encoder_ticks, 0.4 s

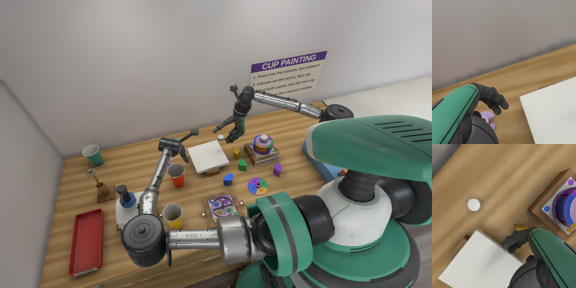R joints 104 -3 -84 52 98 -82 140, 581 174 135, -6 81 -58, 6 -58 -81, 85, tips 15 -3 125, 24 96 126, 6 96 126, -10 40 66, -22 39 60. L joints 124 82 -116 106 79 -48 46, 561 360 92, 4 -27 -96, -98 -21 2, 60, tips 15 -9 124, 24 -84 125, 6 -84 125, -10 -40 66, -21 -39 59. Torso joints 178. Base. Camera -120 396 848, 67 -18 -72, -29 -96 -3
3229,2010,1094,2635,3165,1117,3641,85,15,-3,125,24,96,126,6,96,126,-10,40,66,-22,39,60,3462,2982,729,3254,2951,1498,2568,60,15,-9,124,24,-84,125,6,-84,125,-10,-40,66,-21,-39,59,178,0,0,2048

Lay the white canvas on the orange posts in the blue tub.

3187,1982,1068,2610,3146,1163,3639,84,15,-3,125,24,97,126,6,97,126,-10,40,66,-21,39,60,3403,2956,706,3267,2873,1566,2650,60,15,-9,124,24,-84,125,6,-84,125,-10,-40,66,-21,-39,59,178,0,0,2048
